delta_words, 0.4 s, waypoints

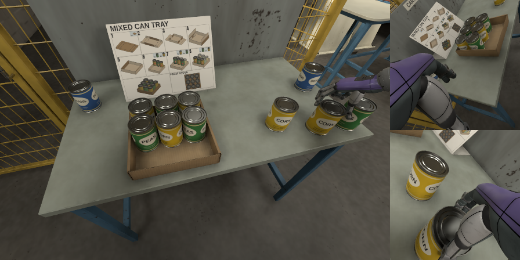R 477 403 435, 0 100 0, -68 0 73, 85, tips 15 -6 124, 24 93 125, 6 94 125, -10 40 66. L -492 196 74, 0 100 0, -51 0 -86, 96, tips 15 10 124, 24 -104 125, 6 -105 126, -10 -40 66. Base. Head -14 50. Camera 1354, 0 77 64, 100 0 0

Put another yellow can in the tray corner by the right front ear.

R left 1 away 1 tipaway 0 close 37t501530503i499484500m500486499r500500497 L right 0t500500500i499500500r500500499 B500500500 E500500
